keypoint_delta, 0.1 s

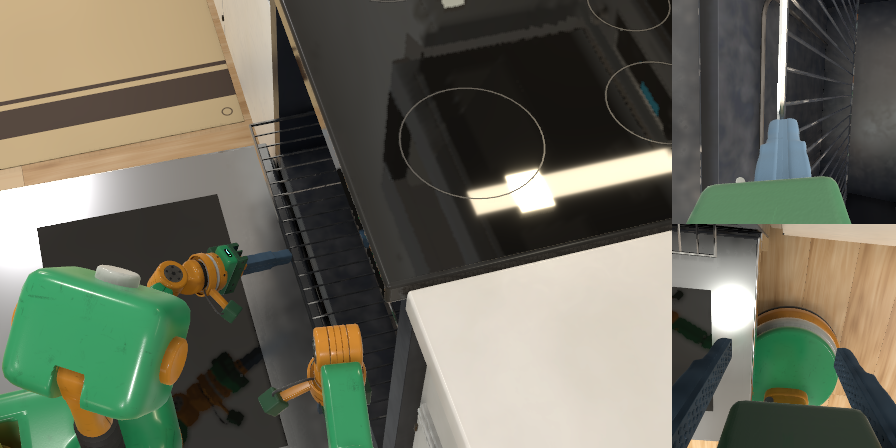R 25 1337 639, 0 100 0, 27 0 -96, 80. L -57 1565 1078, 78 40 49, 33 -92 22, 0. Camera 2036, 2 81 59, 100 -2 0

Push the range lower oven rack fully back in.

R500500500500500500500500500 L544500512
